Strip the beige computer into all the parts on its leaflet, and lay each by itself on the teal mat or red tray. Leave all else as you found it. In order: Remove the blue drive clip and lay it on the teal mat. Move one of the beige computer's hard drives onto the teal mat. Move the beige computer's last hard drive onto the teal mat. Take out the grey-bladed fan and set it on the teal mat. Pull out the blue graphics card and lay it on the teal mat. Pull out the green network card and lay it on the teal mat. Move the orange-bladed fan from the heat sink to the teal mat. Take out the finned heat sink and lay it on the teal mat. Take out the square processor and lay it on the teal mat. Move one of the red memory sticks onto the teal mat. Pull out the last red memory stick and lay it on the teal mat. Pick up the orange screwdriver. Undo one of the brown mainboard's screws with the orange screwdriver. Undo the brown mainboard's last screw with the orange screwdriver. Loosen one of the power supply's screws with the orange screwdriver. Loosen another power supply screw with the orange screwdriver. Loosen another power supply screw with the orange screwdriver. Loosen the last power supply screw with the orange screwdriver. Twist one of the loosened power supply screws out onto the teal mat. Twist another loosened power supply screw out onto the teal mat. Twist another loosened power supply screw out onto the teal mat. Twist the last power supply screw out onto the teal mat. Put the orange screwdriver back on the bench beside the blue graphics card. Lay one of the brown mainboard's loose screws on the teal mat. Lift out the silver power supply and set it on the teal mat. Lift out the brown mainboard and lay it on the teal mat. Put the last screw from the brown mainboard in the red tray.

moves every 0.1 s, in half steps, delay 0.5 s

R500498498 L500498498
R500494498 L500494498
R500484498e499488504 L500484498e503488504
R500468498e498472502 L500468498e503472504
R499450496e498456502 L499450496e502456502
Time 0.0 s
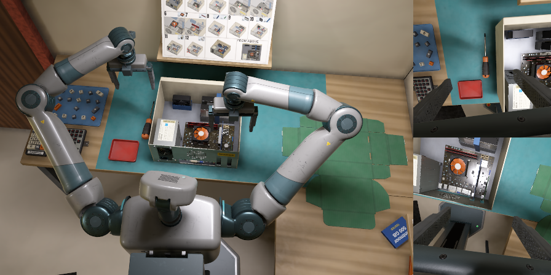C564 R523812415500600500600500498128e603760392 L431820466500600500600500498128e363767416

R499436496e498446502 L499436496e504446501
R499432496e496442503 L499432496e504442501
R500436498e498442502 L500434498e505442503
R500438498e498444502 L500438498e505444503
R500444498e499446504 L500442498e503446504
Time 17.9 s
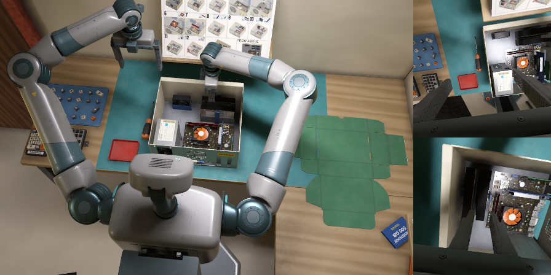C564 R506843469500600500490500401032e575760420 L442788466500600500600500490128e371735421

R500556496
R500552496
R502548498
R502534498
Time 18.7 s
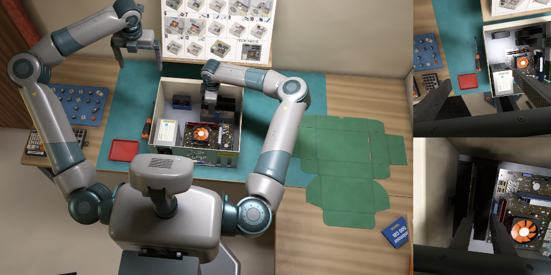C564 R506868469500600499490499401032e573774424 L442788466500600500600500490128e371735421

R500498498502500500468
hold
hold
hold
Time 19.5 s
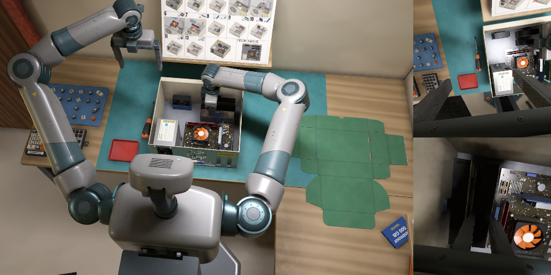C564 R506873469500600500490500401026e573777424 L442788466500600500600500490128e371735421

R500414498
R500388498
R502368498e501426490
R502356498
R504348498
R508348499
R529354507
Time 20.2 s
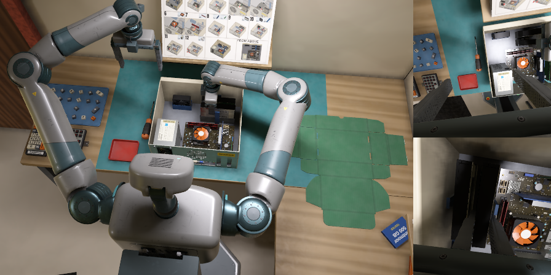C564 R506868469500600500490500401026e574774423 L442788466500600500600500490128e371735421

R555366513
R590392513e545456464
R619420506e564468456
R638450497
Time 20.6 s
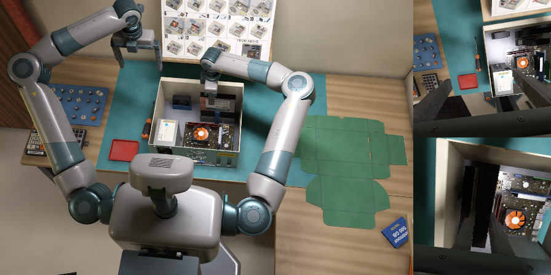C564 R506847469500600500490500401026e575762421 L442788466500600500600500490128e371735421

R647472488
R651496477
R646518474
R630546469
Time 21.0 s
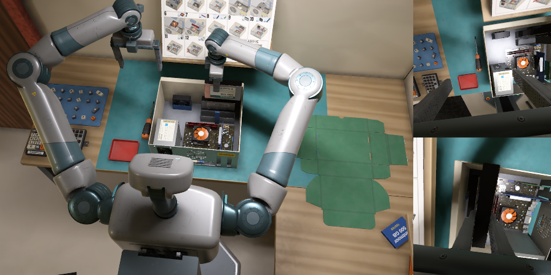C564 R513826471500600500490500401026e579752416 L442788466500600500600500490128e371735421

R608570471e568544457
R574598479e546552475
R543620486e524556496
R517636492
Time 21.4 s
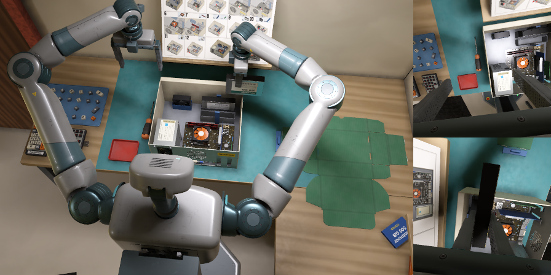C564 R535820470499600500490500401026e593751407 L442788466500600500600500490128e371735421

R504642496
R500644496
R500640496
R500618496
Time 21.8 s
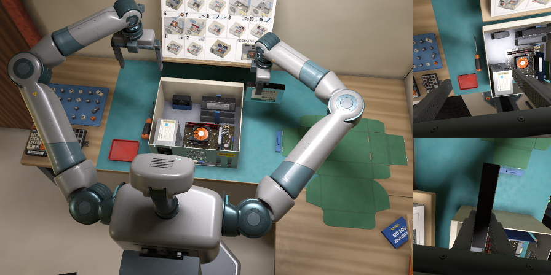C564 R554830466499600500490500401026e606757399 L442788466500600500600500490128e371735421

R500592496
R498562496
R498540496e487518513
R498522496
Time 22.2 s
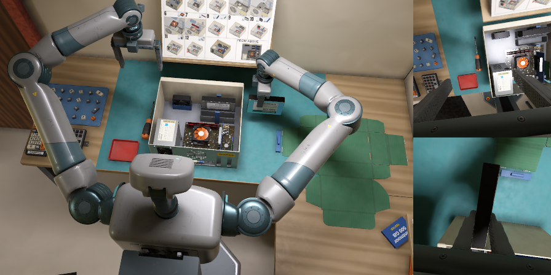C564 R556853466500600500490500400026e608768400 L442788466500600500600500490128e371735421

hold
hold
R498496498
hold
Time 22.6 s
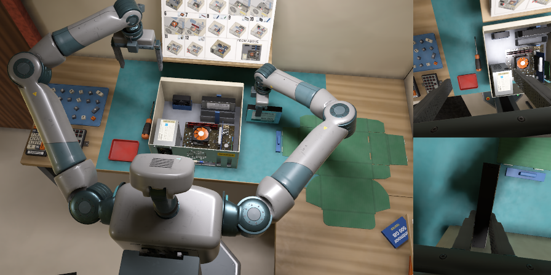C564 R556870466500600500490500401026e607777402 L442788466500600500600500490128e371735421

hold
hold
R498498498500500500514
hold
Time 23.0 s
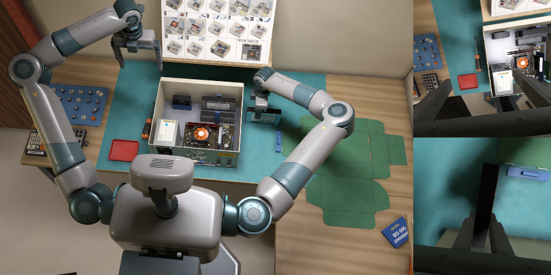C564 R556873465500600500490500401026e607778402 L442788466500600500600500490128e371735421

hold
hold
hold
hold
hold
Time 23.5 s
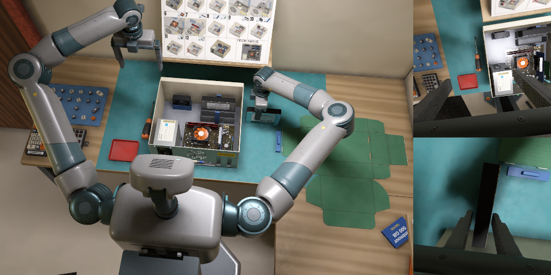C564 R556873466500600500490500401040e607778403 L442788466500600500600500490128e371735421

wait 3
R498474496
R498450496
R500430498
R504424498
R522426496
R544424496
R570424493
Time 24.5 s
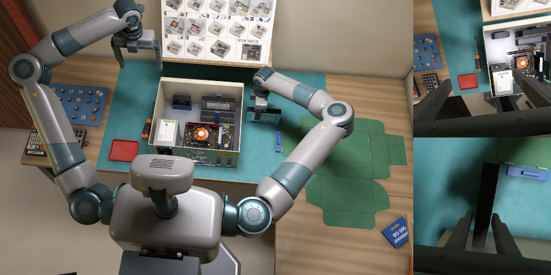C564 R556873465500600500490500401040e607778403 L442788466500600500600500490128e371735421

R588422491
R591432487e536474456
R581442488
R555462489
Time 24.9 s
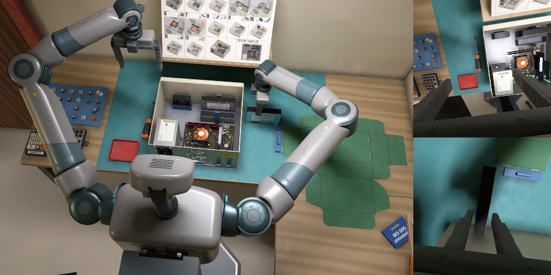C564 R557862465500600500490500401040e608773401 L442788466500600500600500490128e371735421

hold
hold
hold
hold
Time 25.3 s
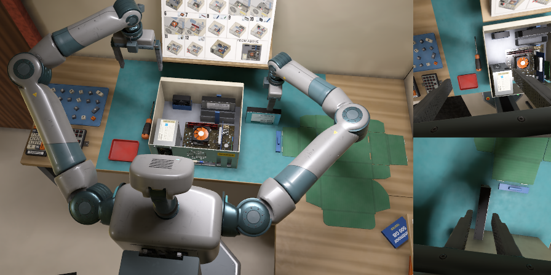C564 R569850465500600500490500401040e614768393 L442788466500600500600500490128e371735421

hold
hold
L500498498
L502502500502502498500
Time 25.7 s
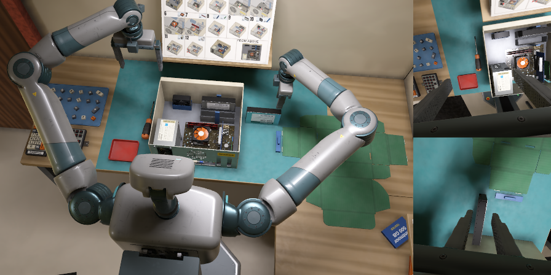C564 R576846463499600500490500401040e617766390 L442788466500600500600500490128e371735421

L506506503502506498500
L511510507504510498500
L517514510506516495500
L524518516507520493500e509512509
L530522517509524493500e511512511
L536524521511528491500e511512511
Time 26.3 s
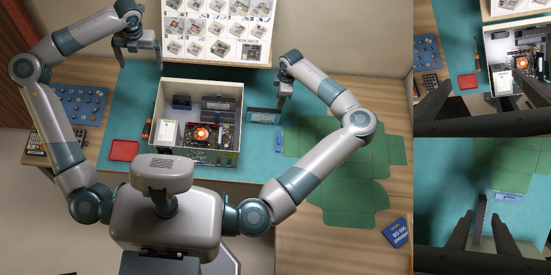C564 R576846463500600500490500401040e617766390 L443788466500600500599500490128e371735421

L543526524513532491500e512518515
L549530525515538488500e512522517
L555534529519542488500e512526519
L559536530521546488500e512528519
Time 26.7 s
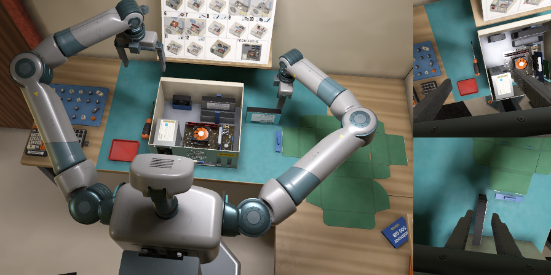C564 R576846463500600500490500401040e617766390 L445791468503600503598498481128e371736422

L565536530523550488500e514528519
L573538529525554488500e514532521
L579538528529560485500e514534521
L587536526533564485500e516536523
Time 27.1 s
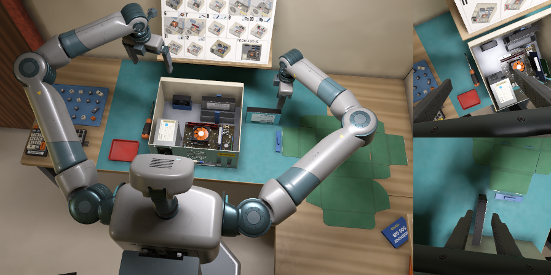C564 R576846463500600500490500401040e617766390 L452795472509599508593495464128e373738424

L591536523535566485500e514542523
L598534519539570484500e516542523
L602532514543572484500e516544523
L607528506547576483500e518546522
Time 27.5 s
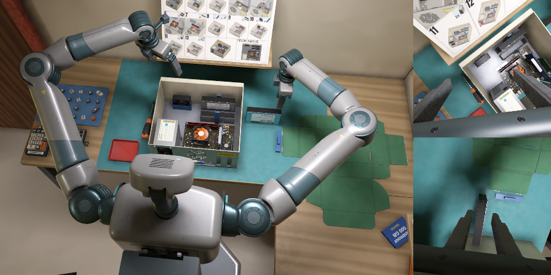C564 R576846463500600500490500401040e617766390 L463801477519597516579495439128e375742426

L612524497551578483500e518548522
L617520489555580483500e520554524
L620514478559582482500e522556524
L621508468560584480500e520558522
